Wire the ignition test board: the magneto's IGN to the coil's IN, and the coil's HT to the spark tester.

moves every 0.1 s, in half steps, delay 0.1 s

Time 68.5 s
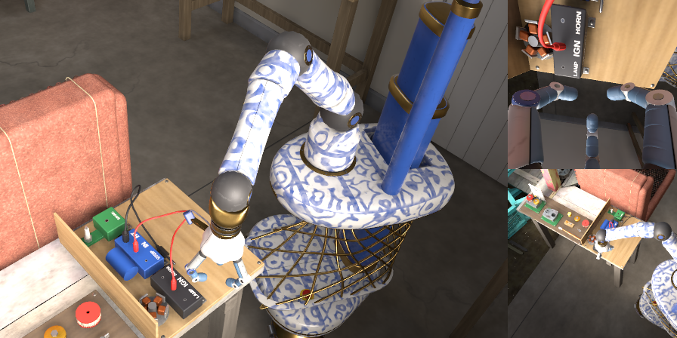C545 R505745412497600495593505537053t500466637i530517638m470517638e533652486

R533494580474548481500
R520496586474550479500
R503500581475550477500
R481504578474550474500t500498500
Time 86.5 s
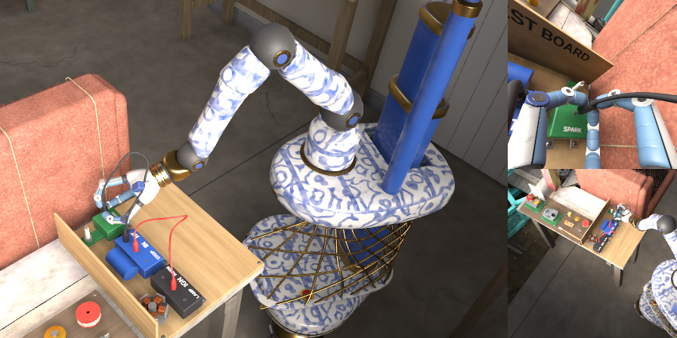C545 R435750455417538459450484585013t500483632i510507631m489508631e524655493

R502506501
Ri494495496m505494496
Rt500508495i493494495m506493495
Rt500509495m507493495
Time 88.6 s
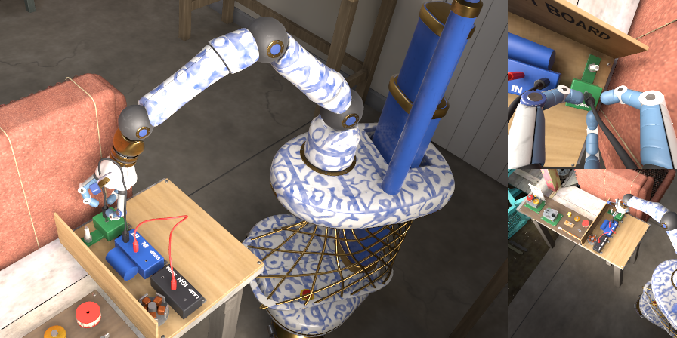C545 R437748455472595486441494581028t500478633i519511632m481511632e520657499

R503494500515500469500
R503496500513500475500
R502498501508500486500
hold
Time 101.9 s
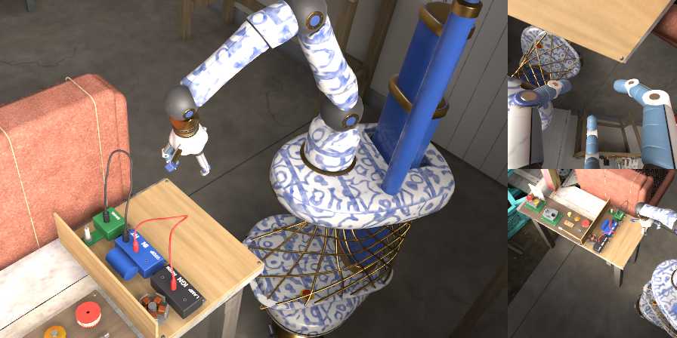C545 R486742496509595529437483576073t500456647i539522647m461522647e541639508

R509472484472496522500
R509472484472496522500
R508472486475496521500
R508474486476496520500
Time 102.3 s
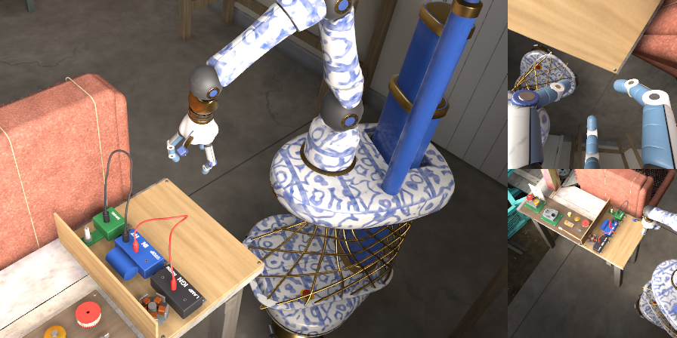C545 R487737492491599509438487577073t500455647i539522647m461522647e555632514

R507478487477496518500
R505484489482496514500
R503488492489498509500
hold
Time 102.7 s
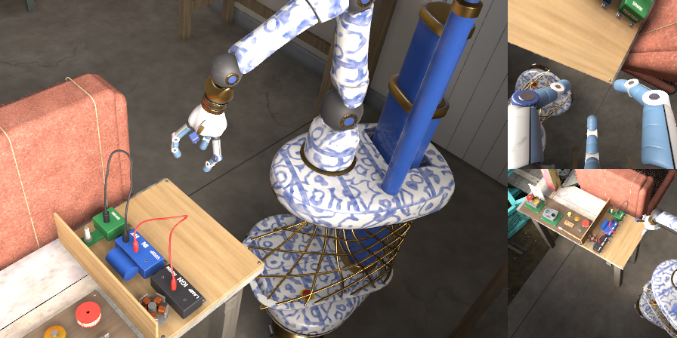C545 R488732488477597493437490577073t500455647i539522647m461522647e567630518

hold
hold
hold
hold
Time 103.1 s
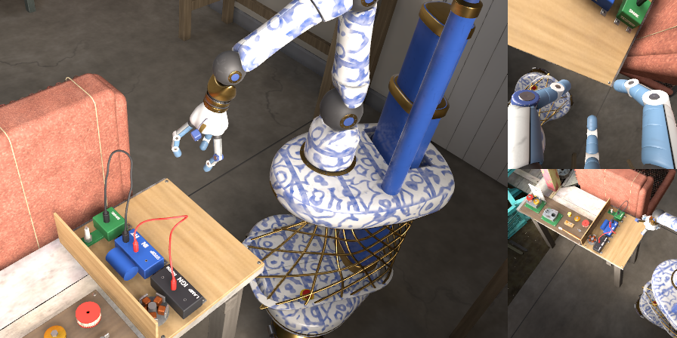C545 R488731488476597491437491577073t500455647i539522647m461522647e568630519

hold
hold
hold
hold
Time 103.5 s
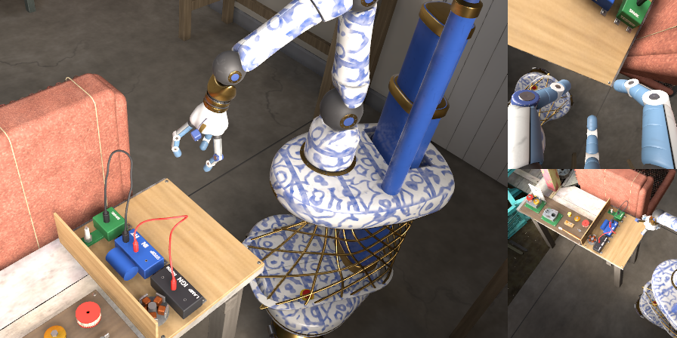C545 R488731488476597491437491577073t500455647i539522647m461522647e568630519

hold
hold
hold
hold
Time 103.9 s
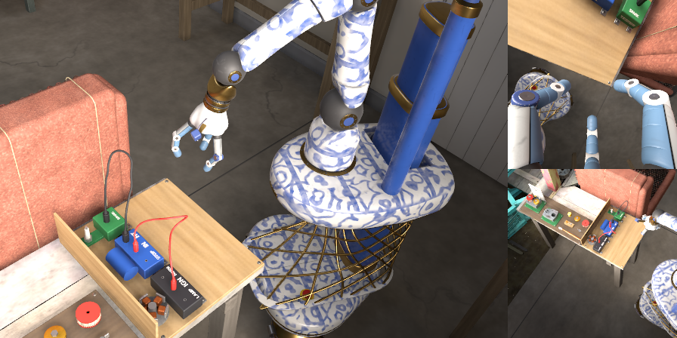C545 R488731488476597491437491577073t500455647i539522647m461522647e568630519

done
